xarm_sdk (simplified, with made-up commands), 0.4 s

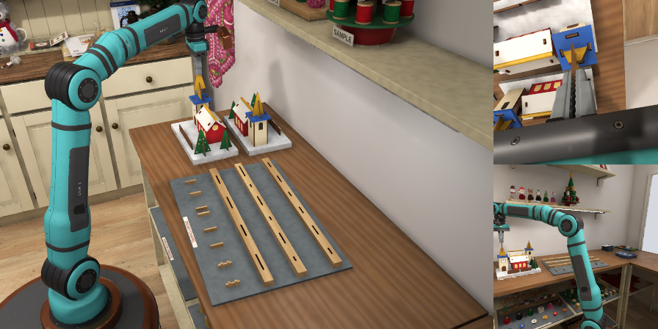R 737 233 247, 1 -1 -100, 28 96 0, 3. Base. Camera -140 -1181 893, 51 66 -54, 78 -62 -2
arm.set_servo_cartesian([737.4, 232.6, 246.9, -179.9, 0.8, 164.0])
arm.set_gripper_position(23)
base.move(0.0, 0.0, 0.0)

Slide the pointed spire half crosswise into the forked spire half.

arm.set_servo_cartesian([737.0, 232.7, 235.8, -179.9, 0.8, 164.0])
arm.set_gripper_position(0)
base.move(-0.2, -0.1, 0.0)
